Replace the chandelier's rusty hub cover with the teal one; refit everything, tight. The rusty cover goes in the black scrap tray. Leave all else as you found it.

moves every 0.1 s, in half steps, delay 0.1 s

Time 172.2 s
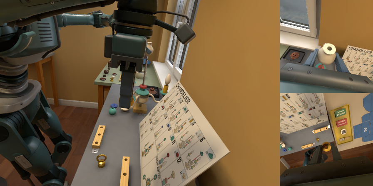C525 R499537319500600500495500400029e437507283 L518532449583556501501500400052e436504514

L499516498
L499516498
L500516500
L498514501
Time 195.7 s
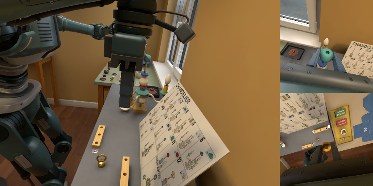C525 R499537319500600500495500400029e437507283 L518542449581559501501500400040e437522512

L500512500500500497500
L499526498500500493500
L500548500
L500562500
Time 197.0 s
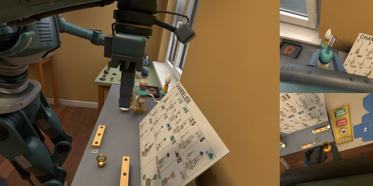C525 R499537319500600500495500400029e437507283 L517559449583556501501500400040e434531512

hold
hold
hold
L494498499
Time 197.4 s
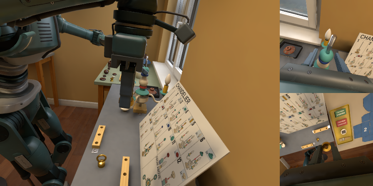C525 R499537319500600500495500400029e437507283 L517559449583556501501500400056e434531512

L482498499
L461500501
L438504503
L427522511
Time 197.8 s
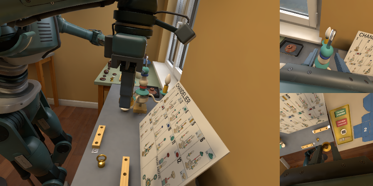C525 R499537319500600500495500400029e437507283 L510559449583556501501500400056e431532515

L429548525
L437570536
L445582540
L454590536
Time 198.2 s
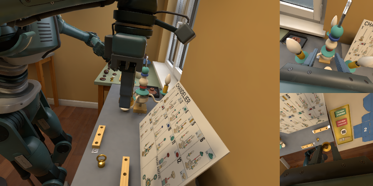C525 R499537319500600500495500400029e437507283 L496572456583556501501500400056e419538523

L466596528
L478602521
L490606510
L495602504
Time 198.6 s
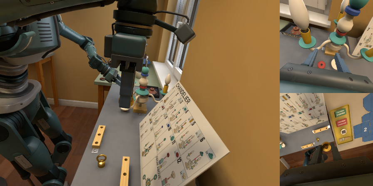C525 R499537319500600500495500400029e437507283 L490594460583556501502500400056e411547524

L499594498
L499574498
L500550500
L500526500
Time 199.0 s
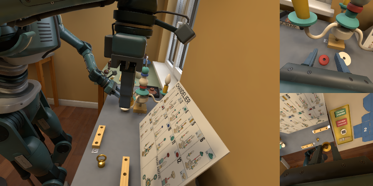C525 R499537319500600500495500400029e437507283 L490611460583556501502500400056e409554520

L500510500
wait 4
L501500502
hold
L501500502
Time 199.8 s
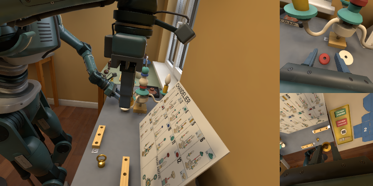C525 R499537319500600500495500400029e437507283 L490611460583556501501500400056e409554520

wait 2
L500508500
L500518500
L500524500
L500524500
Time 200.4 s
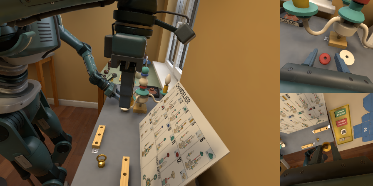C525 R499537319500600500495500400029e437507283 L490614460583556501502500400056e409555519

L500524500
L499518498
L500510500
hold
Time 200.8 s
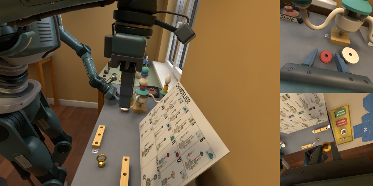C525 R499537319500600500495500400029e437507283 L490618460583556501502500400056e409557518

hold
hold
L500500500502500499460
L500500500502500499460
L500500500500500500460
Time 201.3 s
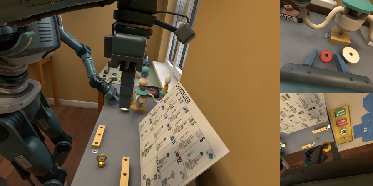C525 R499537319500600500495500400029e437507283 L490618460583556501501500400049e409557517

L500500500500500500460
L500500500500500500490
L500500500500500500490
L500494500500500500490
L500482500
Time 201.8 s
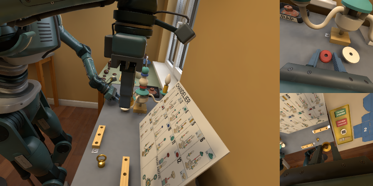C525 R499537319500600500495500400029e437507283 L490618460583556501501500400041e409557518

L500460500
L500436500
L500416500
L501402502e512454526
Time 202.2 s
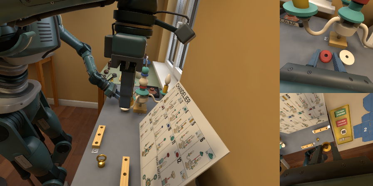C525 R499537319500600500495500400029e437507283 L490608460583556501501500400041e409552521

L501394502
L500394500
L500394497
L500394497
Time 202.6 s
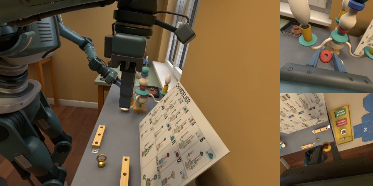C525 R499537319500600500495500400029e437507283 L490583460583556501501500400041e412542526

L502394496
L502394496
L501394494
L500394493
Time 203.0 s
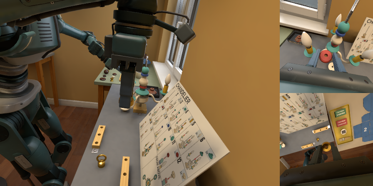C525 R499537319500600500495500400029e437507283 L491563459583556501501500400041e416532527

L501394492
L503394490
L519404486
L543420481
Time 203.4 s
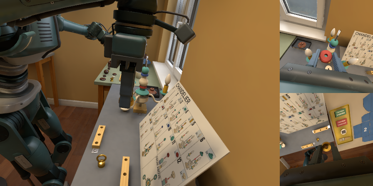C525 R499537319500600500495500400029e437507283 L491540457583556501501500400041e423521526

L567446476
L583476474
L586496475500500500500
L581504475
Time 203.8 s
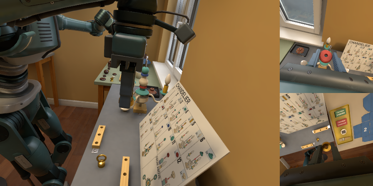C525 R499537319500600500495500400029e437507283 L506531452583556501501500400041e433517517

L563508481
L537514490
L515516497
L504510499
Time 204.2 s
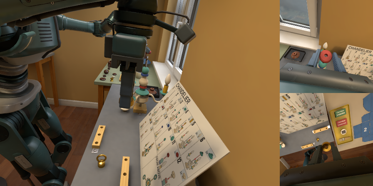C525 R499537319500600500495500400029e437507283 L517533449583556501502500400041e437518513

hold
hold
hold
L498506501
L498512501
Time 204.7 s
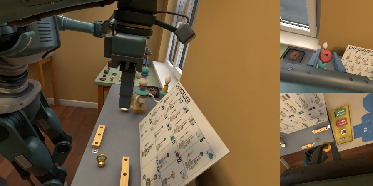C525 R499537319500600500495500400029e437507283 L517533449583556501501500400041e437519513

L500516500
L500516500
L500516500
L500514500
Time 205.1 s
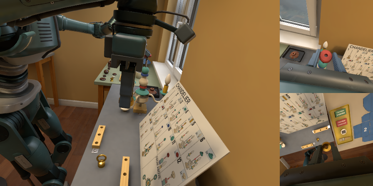C525 R499537319500600500495500400029e437507283 L517537449583556501501500400041e437520513

hold
hold
hold
L500504500500500507500
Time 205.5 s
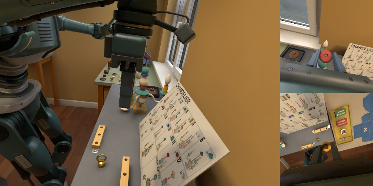C525 R499537319500600500495500400029e437507283 L517538449583556501501500400041e436521513

L502510499499500513500
L502514499
L501516502500500503500
L501520502
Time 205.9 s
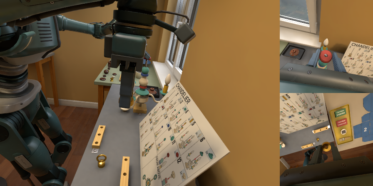C525 R499537319500600500495500400029e437507283 L517540449580560501501500400041e437521512

L501516502
L500510500
hold
hold
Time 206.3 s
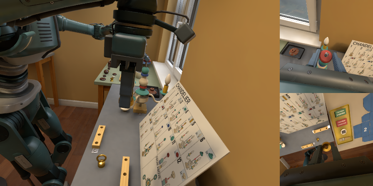C525 R499537319500600500495500400029e437507283 L517543449580561501501500400041e437522512

hold
L500510500501500494500
L500520500501500487500
L498528501
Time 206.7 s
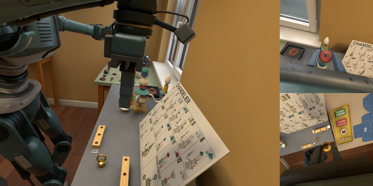C525 R499537319500600500495500400029e437507283 L517545449582557501501500400041e436524513

L500528500
L499524498
L499518498
hold
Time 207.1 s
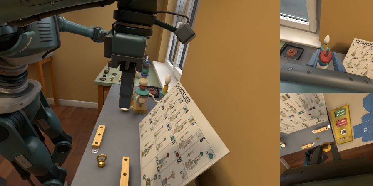C525 R499537319500600500495500400029e437507283 L517550449583556501501500400041e435527513

hold
hold
hold
L500500500500500500528
hold
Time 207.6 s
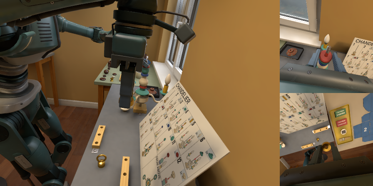C525 R499537319500600500495500400029e437507283 L517550449583556501501500400041e435527513

hold
hold
hold
hold
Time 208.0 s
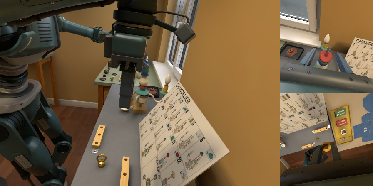C525 R499537319500600500495500400029e437507283 L517550449583556501501500400069e435527513

L498500501
L488500501
L473500500
L447504499
L428514493
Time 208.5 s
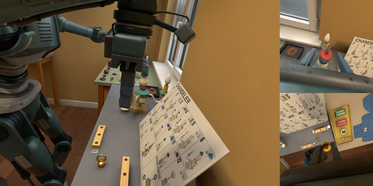C525 R499537319500600500495500400029e437507283 L513550449583556501501500400069e433528515

L431544483
L442576475
L457594472
L467600472499500498500
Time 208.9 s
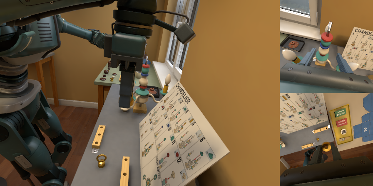C525 R499537319500600500495500400029e437507283 L499562445583556501501500400069e430536515

L477606479
L486608488
L494610495
L499610498
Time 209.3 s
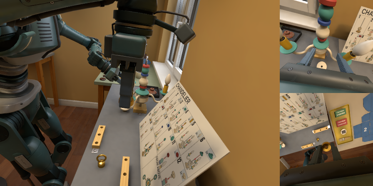C525 R499537319500600500495500400029e437507283 L495584441583556501502500400069e426548511

L500602500
L500590500e490530483
L499566498
L500540500
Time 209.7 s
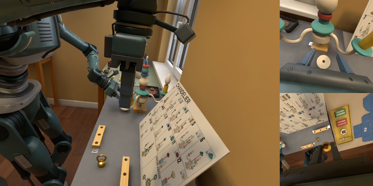C525 R499537319500600500495500400029e437507283 L495605441583556501502500400069e423555507

L498520501
hold
L500500500
hold
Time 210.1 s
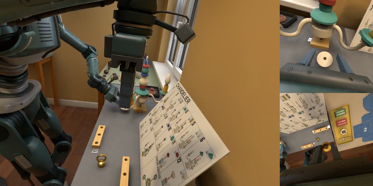C525 R499537319500600500495500400029e437507283 L495609441583556501502500400069e423556507

hold
L500508500
L501520502
L501528502
L502530499
L500526500
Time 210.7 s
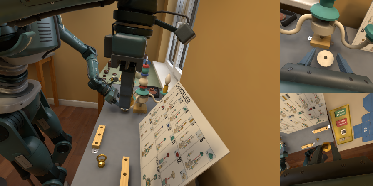C525 R499537319500600500495500400029e437507283 L495613442583556501502500400069e422558505

L500520500
L500512500
hold
hold
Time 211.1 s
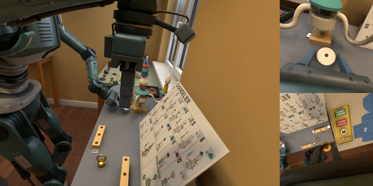C525 R499537319500600500495500400029e437507283 L495617441583556501502500400069e422559505

hold
L500498500500500500460
L500498500500500500460
L500500500500500500460
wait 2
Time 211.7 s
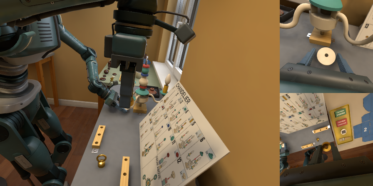C525 R499537319500600500495500400029e437507283 L495617441583556501502500400068e422559505

L500500500500500500460
L500500500500500500460
L500500500500500500490
L500492500500500500490
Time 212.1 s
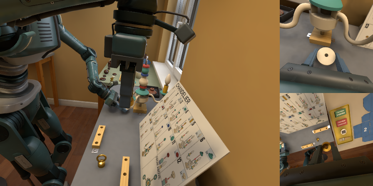C525 R499537319500600500495500400029e437507283 L495617441583556501502500400055e422559505

L500480500500500500490
L501458502
L501430502
L501408502
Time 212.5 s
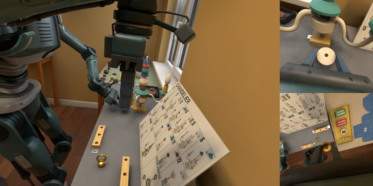C525 R499537319500600500495500400029e437507283 L495610442583556501501500400055e423556507

L500396500
L500390500
L500388500e525448517
L500388503
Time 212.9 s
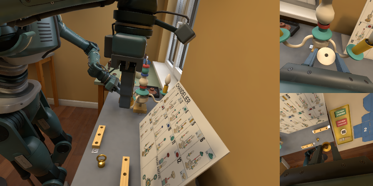C525 R499537319500600500495500400029e437507283 L495588441583556501501500400055e427546512

L501386504
L500390503
L500388503
L501388504
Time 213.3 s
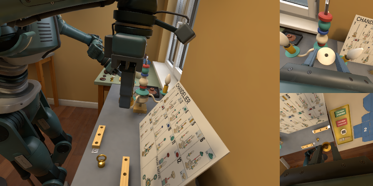C525 R499537319500600500495500400029e437507283 L495564442583556501501500400055e431535514

L501388504
L506390505
L516392508
L538412515
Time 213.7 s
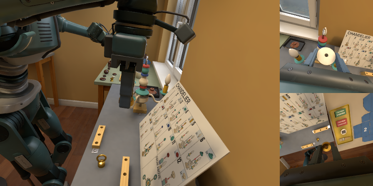C525 R499537319500600500495500400029e437507283 L496540443583556501501500400055e435522514

L566444519
L585474522500500500500
L587494521
L569506517500500500500
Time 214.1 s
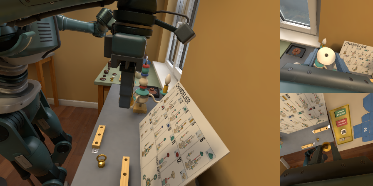C525 R499537319500600500495500400029e437507283 L510529447583556501501500400055e437518513

L541516509
L519516506
hold
hold
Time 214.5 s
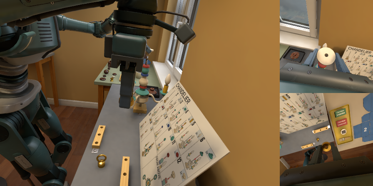C525 R499537319500600500495500400029e437507283 L518531449583556501501500400055e437519512

hold
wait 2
L500502500
L499502498
hold
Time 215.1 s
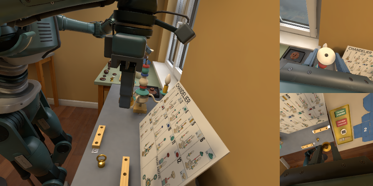C525 R499537319500600500495500400029e437507283 L518532449583556501501500400055e437519512

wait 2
L500506500
L498512501
L498516501
L500516500
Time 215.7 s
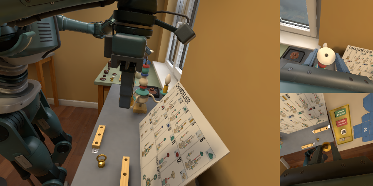C525 R499537319500600500495500400029e437507283 L518534449583556501501500400055e437520512

L500514500
L500512500
L500508500
hold
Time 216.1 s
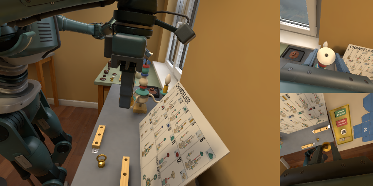C525 R499537319500600500495500400029e437507283 L518536449583556501501500400055e437521512

hold
hold
L500504500500500503500
L500510500499500506500
L500514500
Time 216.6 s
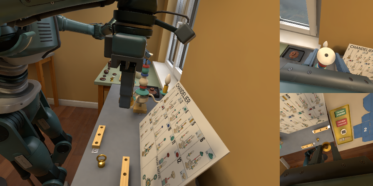C525 R499537319500600500495500400029e437507283 L518537449582557501501500400055e437522512

L500516500
L500518500
L500516500
hold
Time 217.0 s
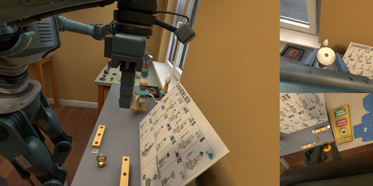C525 R499537319500600500495500400029e437507283 L518541449581558501502500400055e437523512

L500502500
hold
hold
L500506500500500497500
L500512500
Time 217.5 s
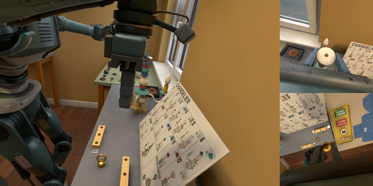C525 R499537319500600500495500400029e437507283 L518541449582558501501500400055e436524512

L498516501500500497500
L498514501500500497500
L500514500
L502510499
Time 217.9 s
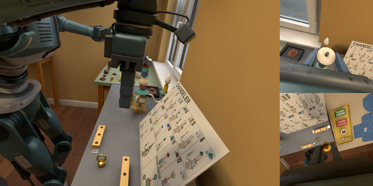C525 R499537319500600500495500400029e437507283 L518545449583556501502500400055e436526512

L500506500
L499504498
hold
hold
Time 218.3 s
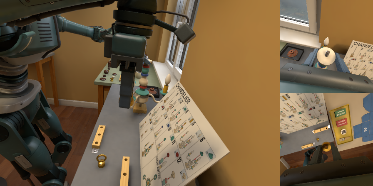C525 R499537319500600500495500400029e437507283 L518545449583556501502500400055e436526512

L500504500500500500514
hold
hold
hold
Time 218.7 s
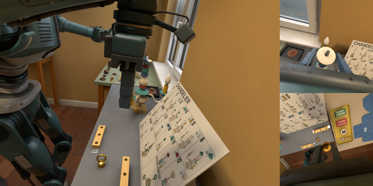C525 R499537319500600500495500400029e437507283 L518546449583556501502500400069e435526513

L492498499
L480500500
L458500501
L431500501
